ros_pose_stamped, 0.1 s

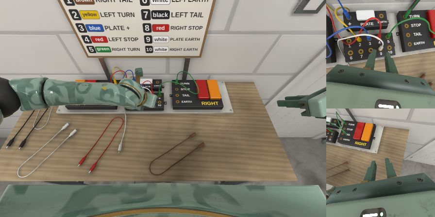R 388 -403 211, 56 25 -79, 42 -91 1, 26. L 478 63 97, 52 -18 -83, -33 -94 0, 26. Base. Head 0 57. Camera 107 0 605, 54 0 -84, 0 -100 0
right_pose: {position: {x: 0.3876, y: -0.4035, z: 0.2112}, orientation: {x: -0.925, y: -0.203, z: -0.314, w: 0.064}}
right_gripper: {position: 0.0256}
left_pose: {position: {x: 0.4777, y: 0.0627, z: 0.0975}, orientation: {x: 0.944, y: -0.163, z: 0.283, w: 0.048}}
left_gripper: {position: 0.0256}
base: {forward: 0.0000, left: 0.0000, turn_left: 0.000}
head: {pan: 0.002, tilt: 1.000}

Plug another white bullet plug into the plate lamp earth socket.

left_pose: {position: {x: 0.4559, y: 0.0722, z: 0.1247}, orientation: {x: 0.958, y: -0.156, z: 0.236, w: 0.041}}
base: {forward: 0.0000, left: -0.0001, turn_left: 0.000}
